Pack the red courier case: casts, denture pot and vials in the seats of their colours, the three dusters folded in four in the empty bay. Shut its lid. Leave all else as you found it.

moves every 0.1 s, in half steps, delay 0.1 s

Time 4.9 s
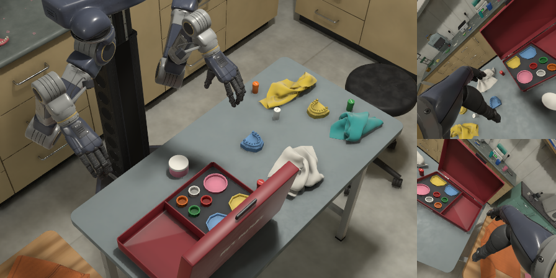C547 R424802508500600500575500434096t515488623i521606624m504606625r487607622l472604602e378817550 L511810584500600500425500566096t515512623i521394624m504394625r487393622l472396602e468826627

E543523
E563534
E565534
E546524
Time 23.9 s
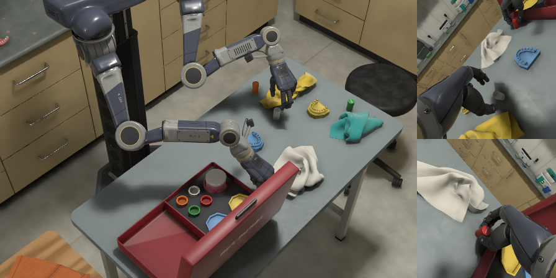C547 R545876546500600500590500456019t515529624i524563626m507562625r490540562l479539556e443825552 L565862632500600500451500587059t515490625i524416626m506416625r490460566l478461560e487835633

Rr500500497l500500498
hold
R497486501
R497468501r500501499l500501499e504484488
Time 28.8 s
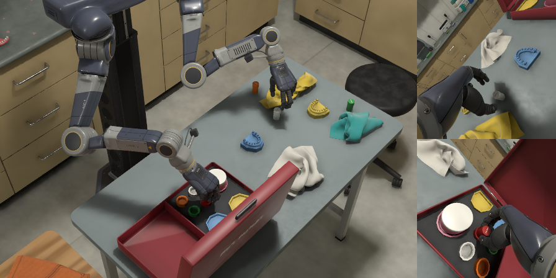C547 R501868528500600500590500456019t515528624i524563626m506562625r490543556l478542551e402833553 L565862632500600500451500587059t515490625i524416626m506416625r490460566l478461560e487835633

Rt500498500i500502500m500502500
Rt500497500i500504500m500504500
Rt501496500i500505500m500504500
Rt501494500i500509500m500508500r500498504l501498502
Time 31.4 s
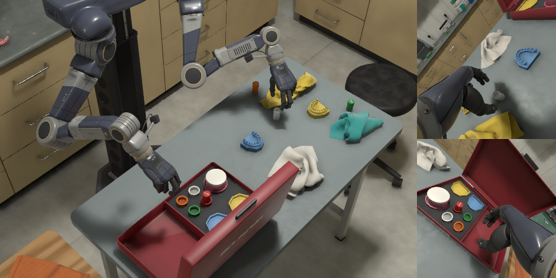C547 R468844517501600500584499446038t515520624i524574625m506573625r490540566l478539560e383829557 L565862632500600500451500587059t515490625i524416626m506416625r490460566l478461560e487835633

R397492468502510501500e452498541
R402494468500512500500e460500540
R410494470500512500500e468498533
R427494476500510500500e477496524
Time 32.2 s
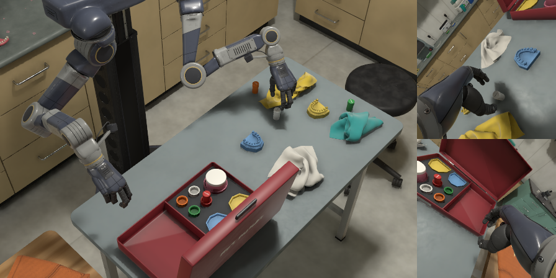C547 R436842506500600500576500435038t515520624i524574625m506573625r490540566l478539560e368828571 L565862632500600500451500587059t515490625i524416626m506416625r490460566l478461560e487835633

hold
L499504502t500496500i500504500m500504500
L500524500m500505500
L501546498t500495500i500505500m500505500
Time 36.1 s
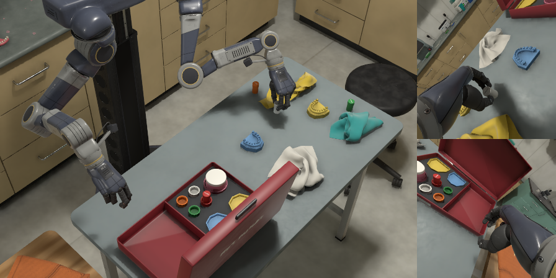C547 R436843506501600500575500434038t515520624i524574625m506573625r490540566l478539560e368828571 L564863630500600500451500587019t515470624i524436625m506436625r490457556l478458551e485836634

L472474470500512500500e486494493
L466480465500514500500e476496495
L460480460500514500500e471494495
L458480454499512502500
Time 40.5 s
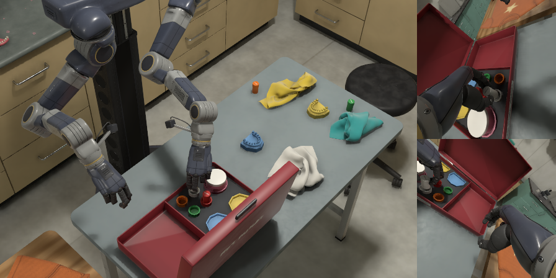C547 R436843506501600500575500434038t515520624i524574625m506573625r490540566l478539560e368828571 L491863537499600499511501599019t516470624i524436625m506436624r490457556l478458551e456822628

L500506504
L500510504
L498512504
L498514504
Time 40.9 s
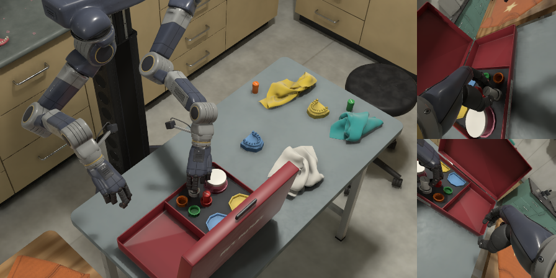C547 R436843506501600500575500434038t515520624i524574625m506573625r490540566l478539560e368828571 L491865538499600499511501599019t516470624i524436625m506436624r490457556l478458551e457822628

L500512504
L500510504
L499508502
hold
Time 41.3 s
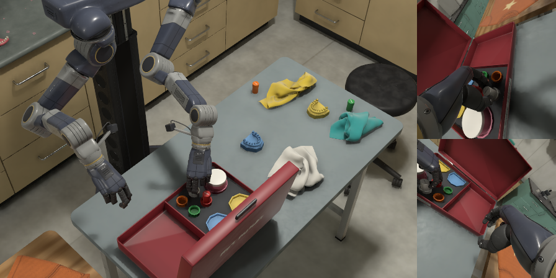C547 R436843506501600500575500434038t515520624i524574625m506573625r490540566l478539560e368828571 L491868538499600500511501599019t516470624i524436625m506436624r490457556l478458551e457824629

hold
hold
Lt500497500i500502500m500501500
Lt500501500i500501500m500501500
Lt500501500i500498500m500498500
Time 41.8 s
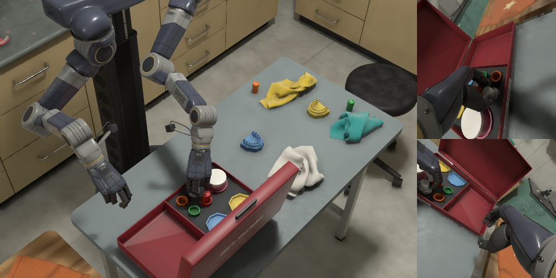C547 R436843506501600500575500434038t515520624i524574625m506573625r490540566l478539560e368828571 L491868538499600499511501599020t516471624i524436626m506436625r490457556l478458551e457824629

Lt500502500i500497500m500497500
Lt500503500i500496500m500495500
Lt500506500i500493500m500493500r500501502l500501501
Lt500506500r500502504l501502505
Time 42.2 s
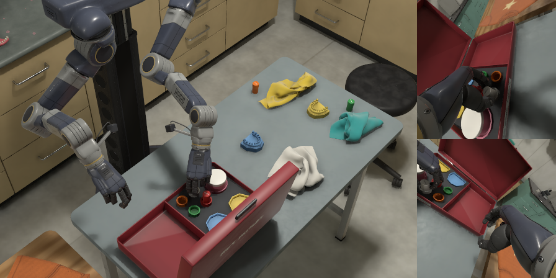C547 R436843506501600500575500434038t515520624i524574625m506573625r490540566l478539560e368828571 L491868538499600499511501599027t515474624i524432626m506432625r490457556l478458551e457824629

Lm500496501r500501503l500501503
Lr500501506l501501505
Ll501501504
Lr500501505
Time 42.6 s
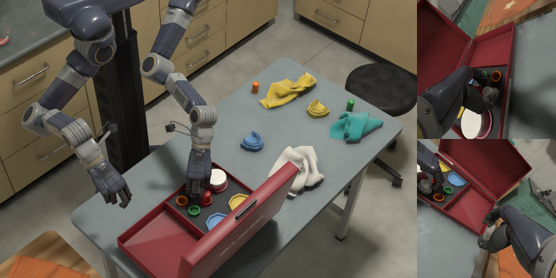C547 R436843506501600500575500434038t515520624i524574625m506573625r490540566l478539560e368828571 L491868538499600499511501599037t515479624i524427626m507427625r490459562l478460556e457824629

Lr500500502l500500502
Lr500500502
Lr500500501l500500501
hold
L500486504
L500464504
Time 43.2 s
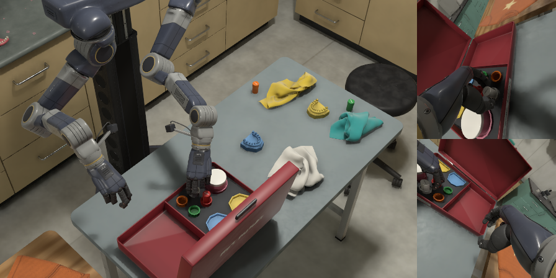C547 R436843506501600500575500434038t515520624i524574625m506573625r490540566l478539560e368828571 L491868538499600499511501599037t515479624i524427626m507427626r490460566l479461559e457824629

L499448502
L499444502e493476483
L501456503
hold
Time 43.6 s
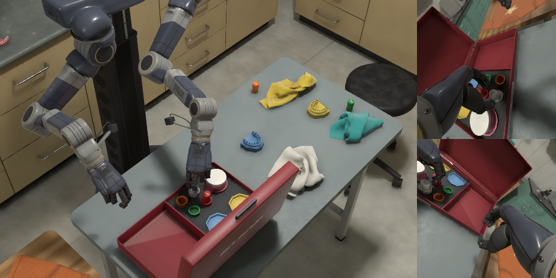C547 R436843506501600500575500434038t515520624i524574625m506573625r490540566l478539560e368828571 L491859538499600499511501599037t515479624i524427626m507427626r490460566l479461559e456821627

hold
hold
L501498503
L502498505
L506494519
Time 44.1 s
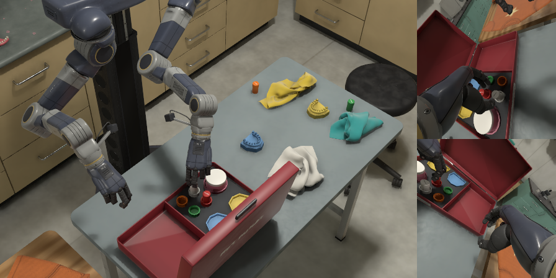C547 R436843506500600500575500434038t515520624i524574625m506573625r490540566l478539560e368828571 L491856538499600499511501599037t515479624i524427626m507427626r490460566l479461559e455820626

L512492538501498498500
L519490555500496500500
L525486566500494500500
L531484576e489518521
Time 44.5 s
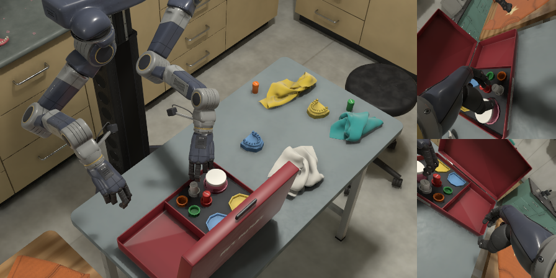C547 R436843506501600500575500434038t515520624i524574625m506573625r490540566l478539560e368828571 L494855545500600499509501600037t515479624i524427626m507427626r490460566l479461559e454823630

L533484582502496501500e490516520
L535486585502496501500e496518521
L536488588500496500500e501520521
L534488584500496500500e502520519
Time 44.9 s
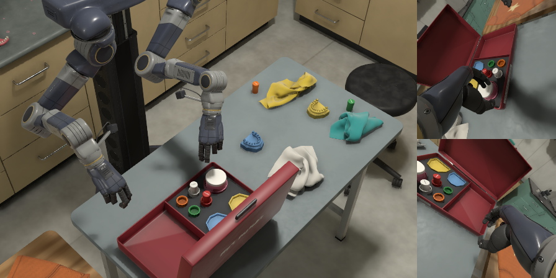C547 R436842506501600500575500434038t515520624i524574625m506573625r490540566l478539560e368828571 L501852562500600499505501600037t515479624i524427626m507427626r490460566l479461559e452827635

L533492582502496501500t500501500i500499500m500499500e506518514
L533496577502496501500e509516513
L532500574i500499500m500499500e512516513
L530502573502498501500t500501500e512516511
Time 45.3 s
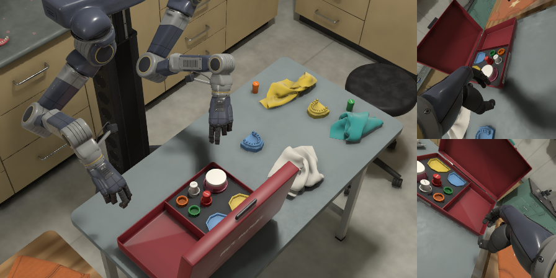C547 R436842506501600500575500434038t515520624i524574625m506573625r490540566l478539560e368828571 L508850579500600499502501600038t515480624i524426626m507426626r490460566l479461559e453832639

L530502573502498501500t500502500i500499500m500499500e516516508
L532502574502498501500e519516507
L533502573500498500500i500498500m500498500e520514505
L531502572500498500500i500499500e522512505
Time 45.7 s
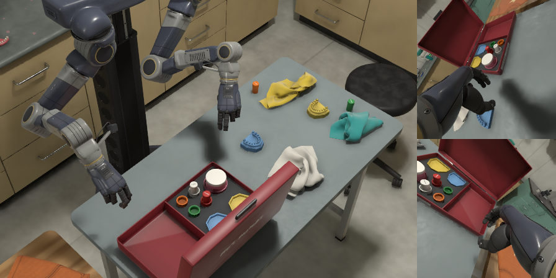C547 R436843506501600500575500434038t515520624i524574625m506573625r490540566l478539560e368828571 L515850595500600500501500600041t515481624i524425626m507425626r490460566l479461559e456835642

L530502573502498501500t500501501i500499500e525514504
L532504574502498501500e529512501
L531504572500498500500t500501500i500499500m500499500e531512500
L527502563500498500500e530510499
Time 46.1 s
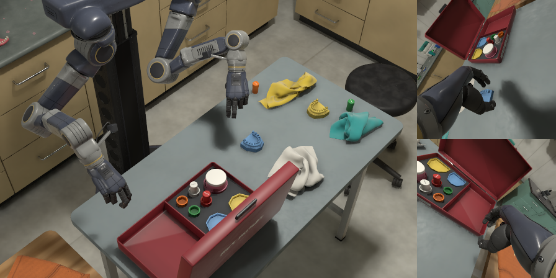C547 R436843506501600500575500434038t515520624i524574625m506573625r490540566l478539560e368828571 L522851611500600500499500600043t515483625i524424626m507424626r490460566l479461559e461838643

L525502553500498500500e523498485
L526502551500496500500t500501500i500499500e512446428
L522504549e511392380
L516504544502500501500e529386389
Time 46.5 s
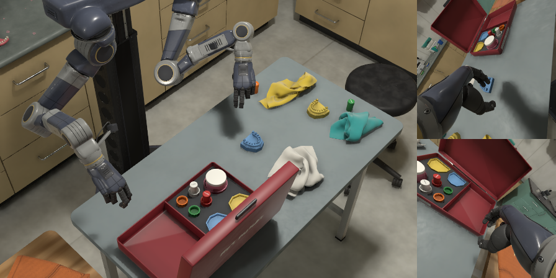C547 R436842507500600500575500434038t515520624i524574625m506573625r490540566l478539560e368828571 L528852623500600499497501600045t515483624i524423626m507423626r490460566l479461559e466835636

L517504547t500501500i500499500m500499500e551406421
L524504559502498501500e576416438
L528504568t500501500i500499500m500498500e599420454
L530504569t500501500e608430472
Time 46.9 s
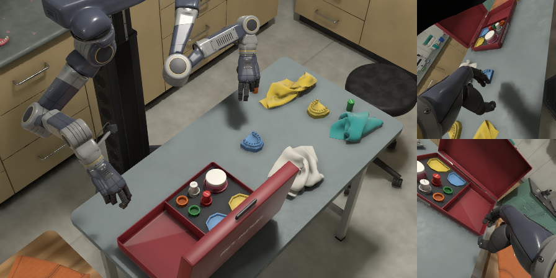C547 R436843506501600500575500434038t515520624i524574625m506573625r490540566l478539560e368828571 L532853634500600499495501600047t515484624i524422626m507422626r490460566l479461559e478813617

L530506569501498498500t500502500i500499500e608442490
R499498502 L528506568t500501500e605456506
L528510568e603468518
L529528571502500501500e604474530
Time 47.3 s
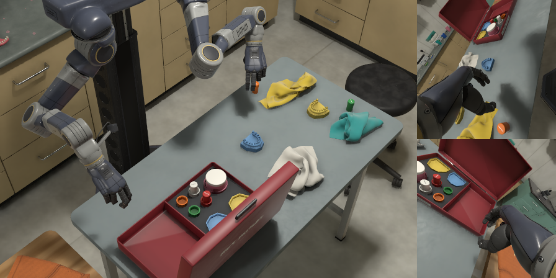C547 R436842506501600500575500434038t515520624i524574625m506573625r490540566l478539560e368828571 L539854649500600499494501600049t515485624i524421626m507421626r490460566l479461559e502800614

L529544571e600480542
L527548563e587482544
L519546550e562496541
L510528530
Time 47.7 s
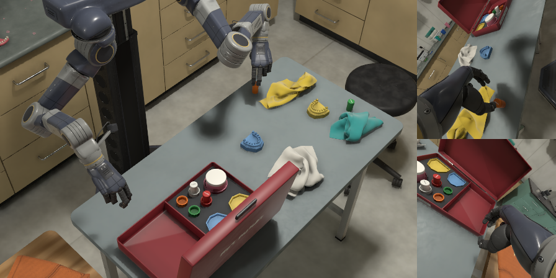C547 R436842506501600500575500434038t515520624i524574625m506573625r490540566l478539560e368828571 L545863663499600499494501600049t515485624i524421626m507421626r490460566l479461559e524795623

hold
hold
hold
hold
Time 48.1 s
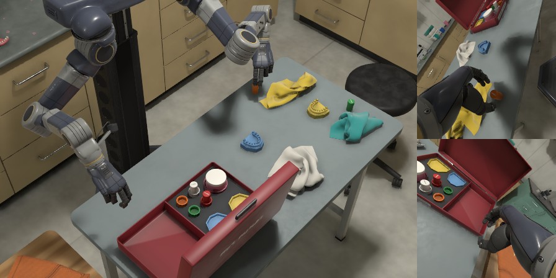C547 R436842506500600500575500434038t515520624i524574625m506573625r490540566l478539560e368828571 L546866667499600500494500600049t515485624i524421626m507421626r490460566l479461559e528796626

hold
L501500503
hold
hold
L499510502t500499500m500501500
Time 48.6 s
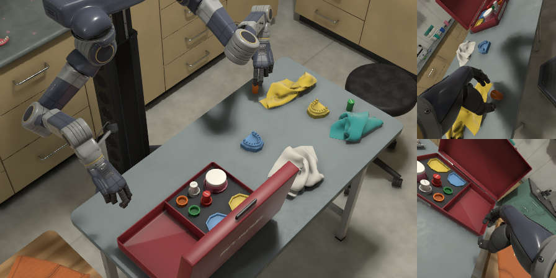C547 R436842506500600500575500434038t515520624i524574625m506573625r490540566l478539560e368828571 L546866667500600500494500600049t515485624i524421626m507421626r490460566l479461559e528796626

L499522502i500501500
L499530502t500494499i499503499m500503499r500500499l500500499
L499534502t500498500i500502500r499500500l501500500
L499532502t500496500i500502500m500503500r500500499e502512505
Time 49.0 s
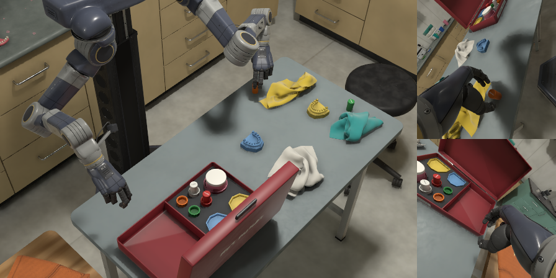C547 R436842506500600500575500434038t515520624i524574625m506573625r490540566l478539560e368828571 L546870666500600500494500600046t515484624i524423625m507422625r490460566l479461559e528799626

L499524502t500501500i500500501m500500501r500500501l500500501e503506504
L499512502t500501500
L499504502m500499500
Li500500499
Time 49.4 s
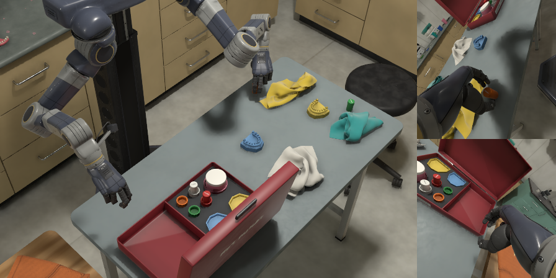C547 R436842506500600500575500434038t515520624i524574625m506573625r490540566l478539560e368828571 L546876666500600500494500600043t515482624i524424626m507424626r490460566l479461560e528801627

hold
Lt500496500i500506500m500505500
Lt500488500i500511500m500513500
Li500512500m500513500
Lt500489500i500512500m500513500
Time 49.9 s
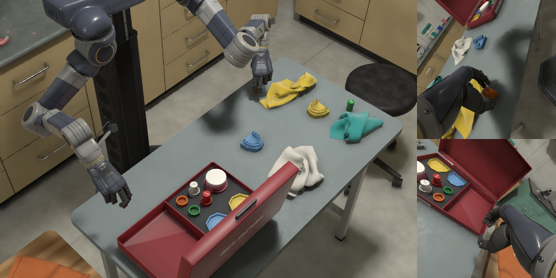C547 R436842506500600500575500434038t515520624i524574625m506573625r490540566l478539560e368828571 L546876666500600500494500600034t515478624i524429626m507429626r490460567l478461560e528801627

Lt500492500i500505500m500506500
Lt500499499i500500499m500501499r500500499
Lt501494498i499501499m499502498r500500498l501500499
Lt501490496i499504498m499505497r500500497l501500497
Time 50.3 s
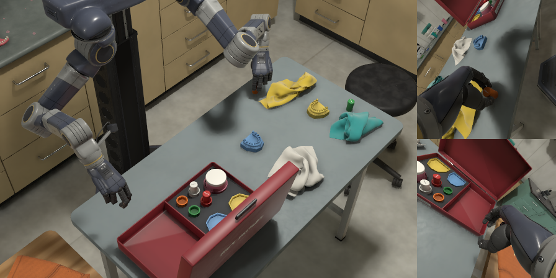C547 R436842506501600500575500434038t515520624i524574625m506573625r490540566l478539560e368828571 L546876666500600500494500600020t515472625i524436626m507437626r490460566l478461560e528801627

Lt501489497i499505499r500500497
Lt501489497i499507498m500507497r500500497l501500497
Lr500500497
Lm500506498r500500497l500500498
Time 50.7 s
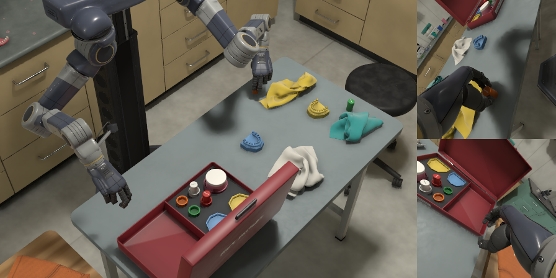C547 R436842506500600500575500434038t515520624i524574625m506573625r490540566l478539560e368828571 L546876666500600500494500600019t515471624i524436625m506438625r490460563l479461557e528801627

Lr500500497l500500498
L499496502
L499476497r500499497l500499498
L498454495
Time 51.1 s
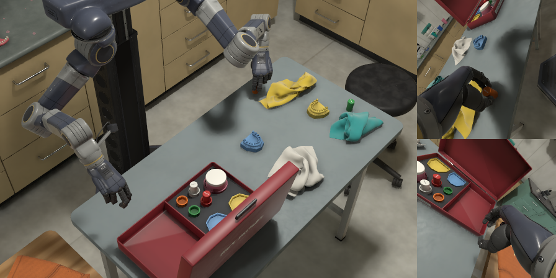C547 R436842506500600500575500434038t515520624i524574625m506573625r490540566l478539560e368828571 L546875666500600500494500600019t515471624i524437625m506438625r490460559l479461554e528801627

L497440492e491466482
L496440487r500499499l500499498e489460481
L489454477
L485472468
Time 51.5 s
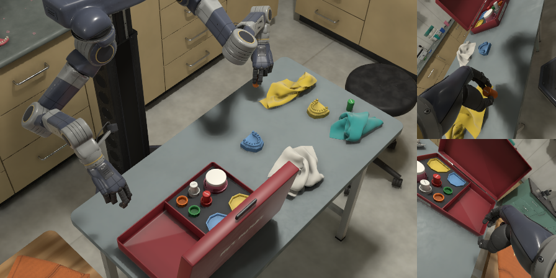C547 R436842506500600500575500434038t515520624i524574625m506573625r490540566l478539560e368828571 L546864664500600500494500600019t515471624i524437625m506438625r490459557l478459552e526794623

L482480460r499499499
L481482453500502500500
L477482448e442462468
L474484444
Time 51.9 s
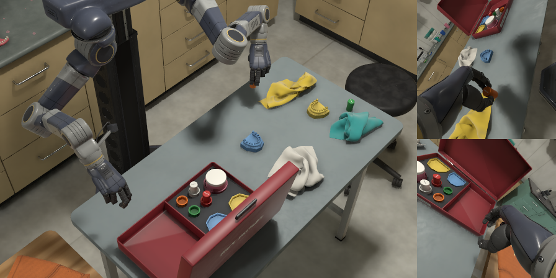C547 R436842506500600500575500434038t515520624i524574625m506573625r490540566l478539560e368828571 L542859655500600500495500600019t515471624i524437625m506438625r490458556l478459551e516788616

L472484441497502501500
L471484438
L471486434500502500500e415456482
L470488431e411456489
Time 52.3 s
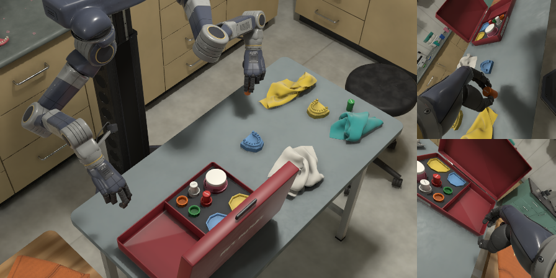C547 R436842506500600500575500434038t515520624i524574625m506573625r490540566l478539560e368828571 L536855641500600499496501600019t515471624i524437625m506438625r490458556l478459551e500780610

L468488430e409458494
L468488430498502499500e412462501
L468488430e416464507
L467490432500502500500
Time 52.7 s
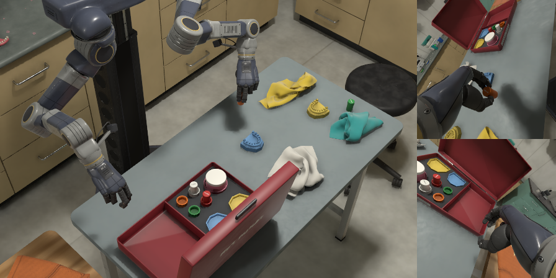C547 R436842506500600500575500434038t515520624i524574625m506573625r490540566l478539560e368828571 L529852625500600500497500600019t515471624i524437625m506438625r490458556l478459551e481771609

L465490431e409494517
L467492432t500489498r500499499e410520519
L468494435498502499500e413538521
L469494437e427538524
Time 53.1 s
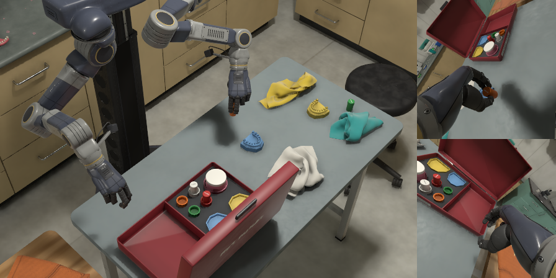C547 R436842506500600500575500434038t515520624i524574625m506573625r490540566l478539560e368828571 L522851609499600500498500600019t515471624i524437625m506438625r490458556l478459551e461769612

L477496452e453520519
L488498478e479506510
hold
hold
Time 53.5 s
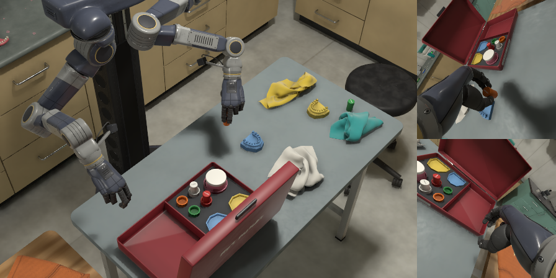C547 R436842506501600500575500434038t515520624i524574625m506573625r490540566l478539560e368828571 L517850599500600500499500600019t515471625i524437625m506438625r490457556l478459551e450774616

hold
hold
hold
hold
L501500503e495520502
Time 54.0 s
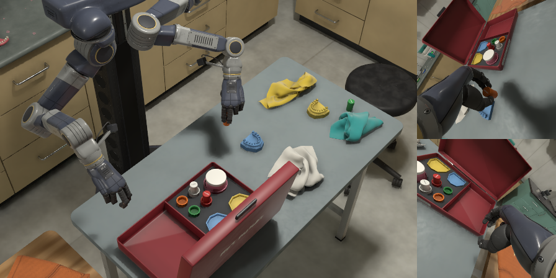C547 R436842506501600500575500434038t515520624i524574625m506573625r490540566l478539560e368828571 L517850599500600499499501600019t515471625i524437625m506438625r490457556l478459551e450774616

Le482564509
Le478592516
Le483594520
Le492594525
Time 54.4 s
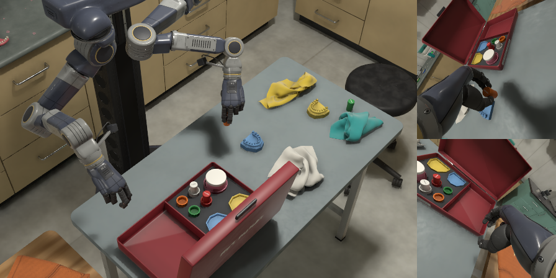C547 R436842506500600500575500434038t515520624i524574625m506573625r490540566l478539560e368828571 L517850599500600500499500600019t515471625i524437625m506438625r490457556l478459551e447786618

Le496596530
Le505594534
Le511590537
Le515586541
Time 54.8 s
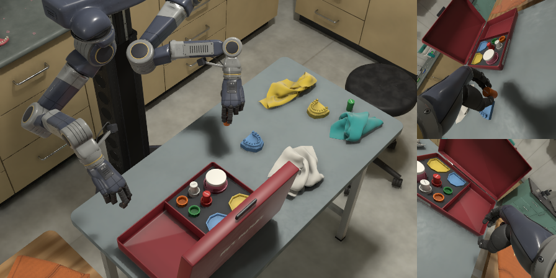C547 R436842506501600500575500434038t515520624i524574625m506573625r490540566l478539560e368828571 L517850599500600500499500600019t515471625i524437625m506438625r490457556l478459551e446807624

Le523582543
Le529576544
Le536572545
L501498503500500500500e539566547
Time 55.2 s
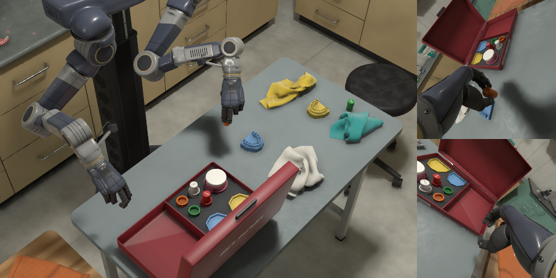C547 R436842506501600500575500434038t515520624i524574625m506573625r490540566l478539560e368828571 L517850599500600500499500600019t515471625i524437625m506438625r490457556l478459551e451825634

Le544560547
L501500503e545554548
Le545548548
Le548542547
